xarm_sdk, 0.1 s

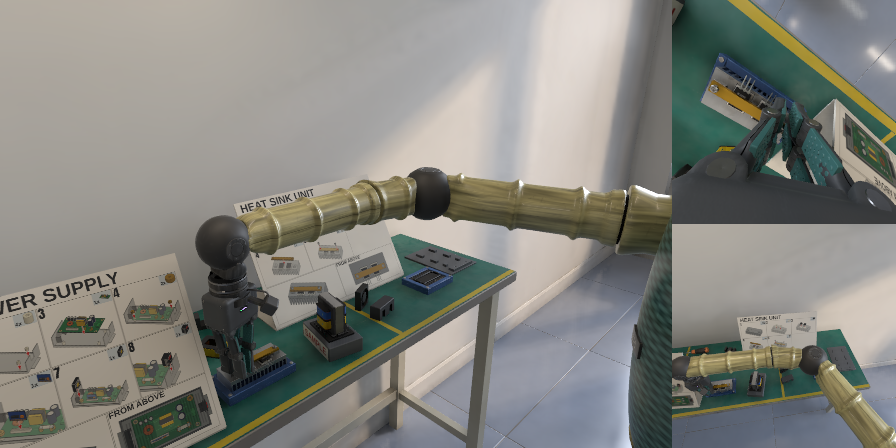R 813 194 67, 0 -1 -100, 10 100 -1, 8. Base. Camera 359 738 566, 40 -85 -33, -91 -42 -2
arm.set_servo_cartesian([813.5, 194.5, 67.4, -179.5, 0.3, 174.5])
arm.set_gripper_position(63)
base.move(0.0, 0.0, 0.0)

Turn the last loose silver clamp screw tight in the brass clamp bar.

arm.set_servo_cartesian([812.7, 194.2, 67.1, -179.5, 0.3, 179.0])
arm.set_gripper_position(176)
